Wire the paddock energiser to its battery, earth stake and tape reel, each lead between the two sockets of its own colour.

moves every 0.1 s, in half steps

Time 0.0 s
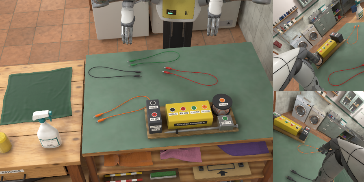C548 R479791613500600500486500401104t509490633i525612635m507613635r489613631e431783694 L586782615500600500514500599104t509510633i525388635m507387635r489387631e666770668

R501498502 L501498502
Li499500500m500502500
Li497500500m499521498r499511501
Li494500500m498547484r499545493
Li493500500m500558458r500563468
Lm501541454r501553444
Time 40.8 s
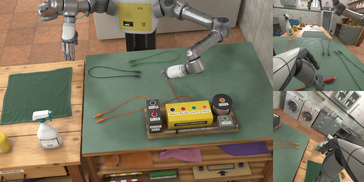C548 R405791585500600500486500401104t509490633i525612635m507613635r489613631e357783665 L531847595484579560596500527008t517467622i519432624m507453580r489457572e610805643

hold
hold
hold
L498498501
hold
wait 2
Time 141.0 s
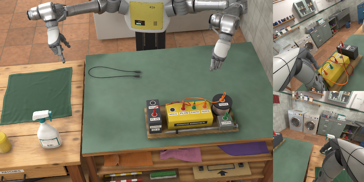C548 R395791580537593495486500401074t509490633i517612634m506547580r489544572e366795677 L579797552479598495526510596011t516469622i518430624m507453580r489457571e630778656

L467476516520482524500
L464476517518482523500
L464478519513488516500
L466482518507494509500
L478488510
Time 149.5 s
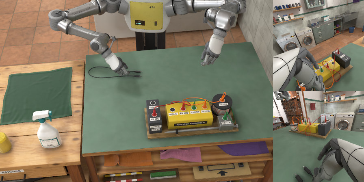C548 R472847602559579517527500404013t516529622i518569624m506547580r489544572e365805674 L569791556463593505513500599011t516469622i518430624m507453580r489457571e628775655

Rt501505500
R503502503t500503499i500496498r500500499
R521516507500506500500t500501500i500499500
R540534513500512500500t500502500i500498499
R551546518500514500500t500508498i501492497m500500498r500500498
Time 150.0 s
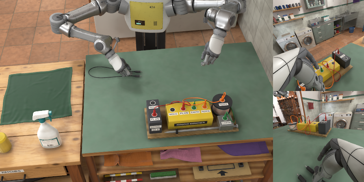C548 R477852603560579514522500402008t517533622i518567623m506547580r489544571e367810672 L569791556463593505513500599011t516469622i518430624m507453580r489457571e628775655

R547548518498514499500t500501500i500501500m500500501r500500501
R531546513m500500501r500500501
R517544507e511542489
R506536502
R501524503
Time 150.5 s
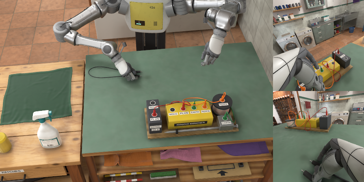C548 R483863605561579510517500401008t517533622i519568623m507547580r489544571e370823668 L569791556463593505513500599011t516469622i518430624m507453580r489457571e628775655

R498512504
hold
hold
Rt500501500i500499500
Rt501504500i500495500
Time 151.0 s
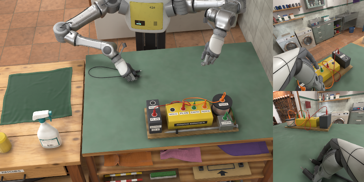C548 R483864605561579510517500401008t517534622i519568623m507547580r489544571e370824668 L569791556463593505513500599011t516469622i518430624m507453580r489457571e628775655

hold
Ri500495500
Rt501504500i501495500
Rt500504499i501496498
Rt501511496i502489494m500500497r500500497
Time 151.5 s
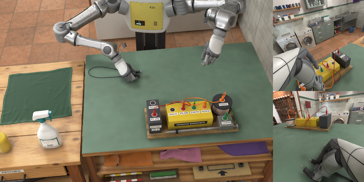C548 R483864605561579510517500401001t517537622i519563624m507547580r489544571e370824668 L569791556463593505513500599011t516469622i518430624m507453580r489457571e628775655

Rt502518493i503482490
Rt502519492i503482490m500500496r500500497
Rt502518493m500500497r500500497
Rt501518493m500500497r500500497
Rt501517493m500500497r500500497
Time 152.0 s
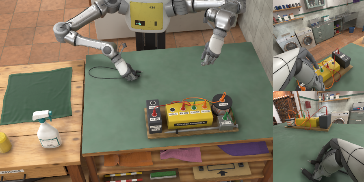C548 R483864605561579510517500401000t518539621i521561623m507547574r489544566e370825668 L569791556463593505513500599011t516469622i518430624m507453580r489457571e628775655

Rt501517493m500500497r500501497
Rt501517493m500500497r500501497
Rt501517493m500500497r500501497
R499496502t501517493m500500497r500501497
R500482500t501517493m500501497
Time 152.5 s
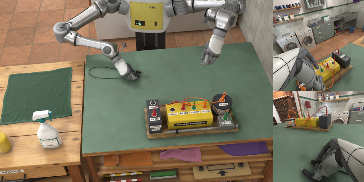C548 R483864605561579510517500401000t518539621i521561623m507547570r489545561e370824668 L569791556463593505513500599011t516469622i518430624m507453580r489457571e628775655

R500466500t501517493r500501499
R501448498t501517493
R502432494t501517493m500501499
R505414489495496507500t501517493
R507404483487490514500t501517493
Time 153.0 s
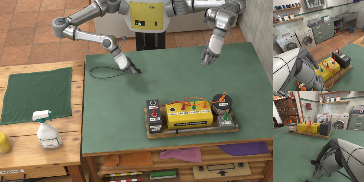C548 R484847603558581509519498402000t518539621i521561623m507549568r489546561e371814667 L568791556463593505513500599011t516469622i518430624m507453580r489457571e628775655

R508402482481486520500t501517493e523410482
R510406482479484524500t501517493
R509412484478484525500t501517493
R509418484476482525500t501517493
R507424483476482527500t501517493
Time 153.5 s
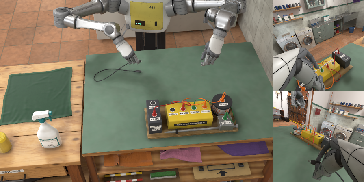C548 R486826597539592500535485408000t518539621i521561623m507549567r489546561e377793663 L569791556463593505513500599011t516469622i518430624m507453580r489457571e628775655

R508428482476482527500t501517493
R511434479476482525500t501517493
R513438475476482525500t501517493e537452485
R513444471476484525500t501517493e537456485
R512448466476484525500t501517493
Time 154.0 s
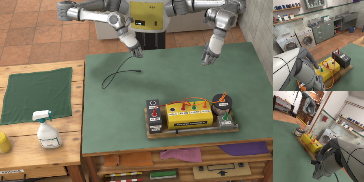C548 R488810589518597485553477419000t518539621i521561623m507549567r489546561e385779660 L569791556463593505513500599011t516469622i518430624m507453580r489457571e628775655

R514454462476482525500t501517493
R515458459476482525500t501517493
R515464454474482526500t501517493
R516470452474482526500t501517493
R517478451476484525500t501517493
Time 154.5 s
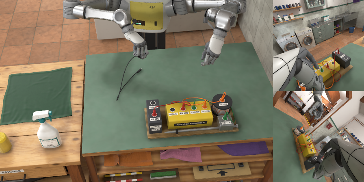C548 R492801576500594466571476434000t518539621i521561623m507549567r489546561e396773655 L569791556463593505513500599011t516469622i518430624m507453580r489457571e628775655

R518482449476484525500t501517493
R519488445475482524500t501517493
R518492442475482524500t501517493e545498476
R518498442476482525500t501517493
R519500441476482527500t501517493 L498498504
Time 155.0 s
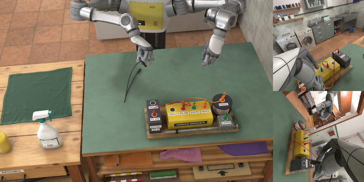C548 R496799560487584447585482451000t518539621i521561623m507549567r489546561e407772649 L569791556463593505513500599011t516469622i518430624m507453580r489457571e628775655

R520504437474482526500t501517493
R520508432475482524500t501517493
R519514430475484524500t501517493
R521522426476484525500t501517493
R521538424477484523500t501517493e558534471
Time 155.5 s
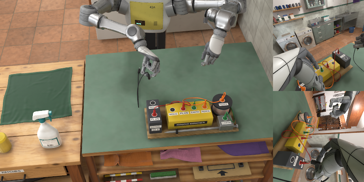C548 R501801543480568430594493466000t518539621i521561623m507549567r489546561e420776642 L569791556463593505513500599011t516469622i518430624m507453580r489457571e628775655

R520556428481486518500t501517493
R515572445487492510500t501517493
R508578466t501517493
R503574482t501517493
R501562492t501517493
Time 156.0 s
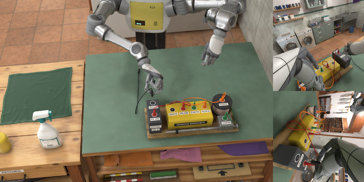C548 R505820529479560423596499472000t518539621i521561623m507549567r489546561e429788636 L569791556463593505513500599011t516469622i518430624m507453580r489457571e628775655

R501546498t501517493
R500532500t501517493
R499518502t501517493
Rt501517493
Rt501517493
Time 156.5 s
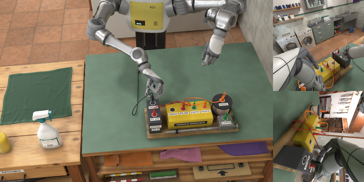C548 R506826528479560423596498472000t518539621i521561623m507549567r489546561e429794635 L569791556463593505513500599011t516469622i518430624m507453580r489457571e628775655

Rt501517493
Rt501517493
R497498503t501517493
Rt501517493
R496498505t501517493
Rt501517493
R497496503t501517493
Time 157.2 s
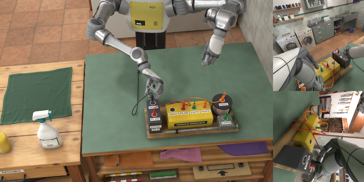C548 R505826529479560423596498472000t518539621i521561623m507549567r489546561e428794635 L569791556463593505513500599011t516469622i518430624m507453580r489457571e628775655

Rt501517493
Rt501517493
Rt501517493
R498500504t501517493
R499506506t501517493
R501508507t501517493
R501508507t501517493
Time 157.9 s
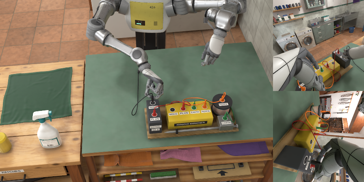C548 R506827529479560423596498472000t518539621i521561623m507549567r489546561e428795635 L569791556463593505513500599011t516469622i518430624m507453580r489457571e628775655

R500506504t501517493
R498506504t501517493
R498504504t501517493
R498506504497500501500t501517493
R498508504t501517493
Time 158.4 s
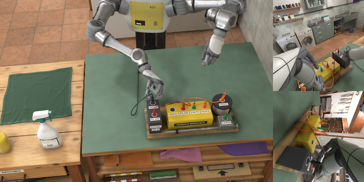C548 R506829529479559422596498472000t518539621i521561623m507549567r489546561e428797635 L569791556463593505513500599011t516469622i518430624m507453580r489457571e628775655

Rt501517493
Rt501517493
Rt501517493
Rt501517493
Rt502521491i502480488
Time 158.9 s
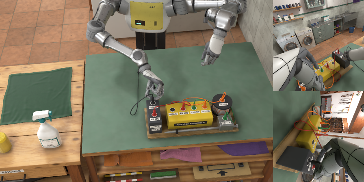C548 R506829529479559422596498472000t518539621i521561623m507549567r489546561e427797634 L569791556463593505513500599011t516469622i518430624m507453580r489457571e628775655

R499506502t504531484i505471479m500500501
R499510502t504533482i505470477
R498512504t504533482
R499514502t504533482
R499514502t504533482m500500499
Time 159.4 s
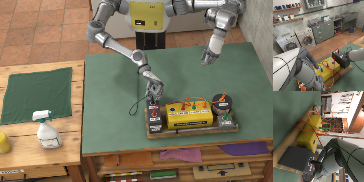C548 R506831529479559422596498472000t518539621i520561623m507549568r489546561e427799634 L569791556463593505513500599011t516469622i518430624m507453580r489457571e628775655

R499516502t504533482
R499520502t504533482
R499522502t504533482
Rt504533482i507470477
Rt504533481
R499514502t504533481
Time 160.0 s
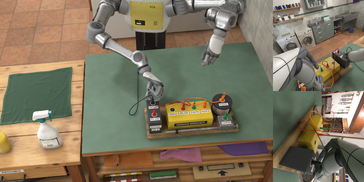C548 R506832529479558422596498472000t518539621i519561622m507549567r489546561e427800634 L569791556463593505513501599011t516469622i518430624m507453580r489457571e628775655

Rt503533482
Rt503533482
Rt503533482
R497512501t503533481
R497504501t503533481e504498500
R499496502t503533481e506490501
R499494502500500500500t503533481
Rt503533481
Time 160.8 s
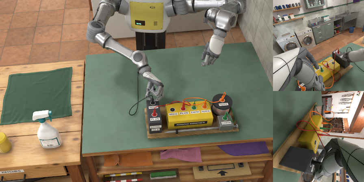C548 R506832529478559422596499472000t518539621i519561622m507549567r489546561e428798634 L569791556463593505513500599011t516469622i518430624m507453580r489457571e628775655

Rt503533481
Rt503533481
Rt501526487i505476484
Rt500509497i502491496
Rt500499500i499500500
Ri499501500
Rt500499500
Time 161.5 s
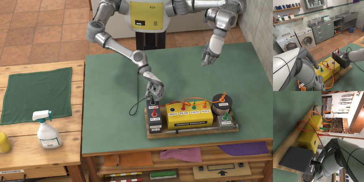C548 R506832529479559422596499473002t517537622i519562623m507549567r489546561e428798634 L569791556463593505513500599011t516469622i518430624m507453580r489457571e628775655

Ri500501499
Rt500498499i500503499
Rt499495500i499507500m500499504r500499503
Rt499493500i499507501m500498507r500499506
R498498504t499496501i499504501m500498508r500499506
Rt500499501m500499508r500499506
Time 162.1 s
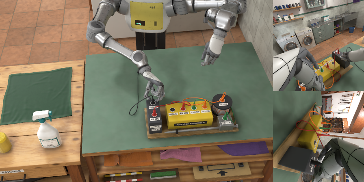C548 R506832529479559422596499473011t516531622i518570623m507547574r489545566e428798634 L569791556463593505513500599011t516469622i518430624m507453580r489457571e628775655

Rr500499505
Rt500501500
Rm500501502
hold
hold
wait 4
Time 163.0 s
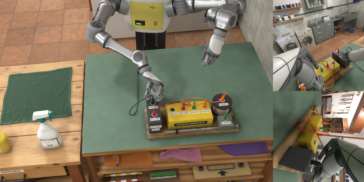C548 R506832529479559422596499473010t517532622i518570623m507547580r489544571e427798634 L569791556463593505513500599011t516469622i518430624m507453580r489457571e628775655

R503482528
R508462551
R505438565505498498500
R499424563514498497500
R492414555526498496500
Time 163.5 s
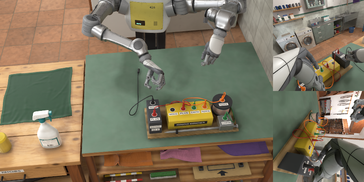C548 R507820542480563425596499474010t517532622i518570623m507547580r489544571e422789637 L569791556463593505513500599011t516469622i518430624m507453580r489457571e628775655

R487412546535498495500t500502500i500499500
R483420545538498492500t500503499i500497499
R481430549538498492500t501510497i502490496m500500498r500500498
R479446554538496492500t500501500i500499500m500500501r500500501
R476456557538496492500t500498501m500500501
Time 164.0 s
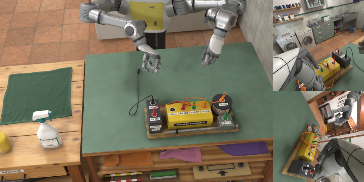C548 R503803555487585449597501476003t518537621i519565622m507547580r489544571e422772643 L569791556463593505513500599011t516469622i518430624m507453580r489457571e628775655

R475468559540496493500
R475476559540498493500
R476482557540498493500e498494504
R474488556539498495500e498496504
R474494556537496494500e496502500
